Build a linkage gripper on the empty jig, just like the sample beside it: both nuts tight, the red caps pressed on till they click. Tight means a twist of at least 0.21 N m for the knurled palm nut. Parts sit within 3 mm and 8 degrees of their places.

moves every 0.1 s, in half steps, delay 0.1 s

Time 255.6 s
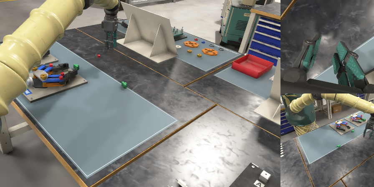C533 R457633589500600500478500402038e442543476

B509500519
hold
R503496495
hold
hold
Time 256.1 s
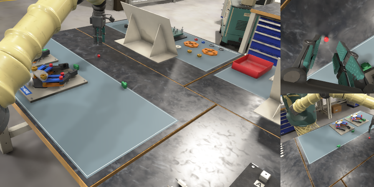C533 R447632596500600500483500402038e439543481

R500500500
hold
hold
hold
R498528500500500500492
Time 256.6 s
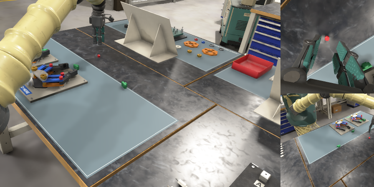C533 R447633596500600500483500401038e439543481

R498558500
R498580500
R500582500
R500564498
R498538500
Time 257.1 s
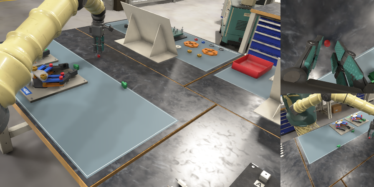C533 R446650596500600500483500401030e438552484

R498518500
hold
hold
R500498498500500500470
R500500500
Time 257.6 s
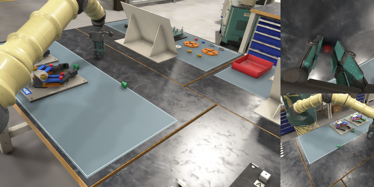C533 R446654597500600500483500401030e438553485

R500500500
hold
hold
hold
R500474500
